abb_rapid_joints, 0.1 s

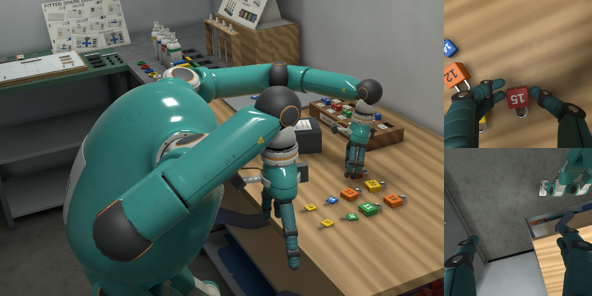R joints 127 146 -68 128 122 -115 -72, 202 -464 254, 0 0 -100, 0 100 0, 126, tips 0 -75 146, 12 74 147, -12 74 147. L joints 101 44 -65 77 -87 98 133, 542 107 26, -21 -2 -98, 20 98 -6, 42, tips 0 30 145, 12 -29 146, -12 -29 146. Torso joints 387. Base. Camera 25 -1227 818, 10 89 -45, 99 -15 -8
T_ROB_R: MoveAbsJ [126.7,145.6,-67.8,128.5,121.8,-115.3,-72.3], vmax, fine, tool0;
T_ROB_R: g_MoveTo 126.1;
T_ROB_R: Set_thumb [0.0,-74.9,145.6];
T_ROB_R: Set_index [11.5,73.7,146.7];
T_ROB_R: Set_middle [-11.5,73.6,146.7];
T_ROB_L: MoveAbsJ [100.9,44.4,-65.5,77.0,-86.8,98.2,132.8], vmax, fine, tool0;
T_ROB_L: g_MoveTo 41.6;
T_ROB_L: Set_thumb [0.0,29.8,145.2];
T_ROB_L: Set_index [11.5,-29.3,146.1];
T_ROB_L: Set_middle [-11.5,-28.5,146.4];
Set_torso [387.1];
Set_base [0.0,0.0,0.0];

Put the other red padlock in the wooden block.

T_ROB_L: MoveAbsJ [100.4,44.2,-65.7,76.9,-87.3,97.5,132.7], vmax, fine, tool0;
T_ROB_L: g_MoveTo 31.8;
T_ROB_L: Set_thumb [0.0,24.6,145.2];
T_ROB_L: Set_index [11.5,-22.1,146.1];
T_ROB_L: Set_middle [-11.5,-23.9,146.4];
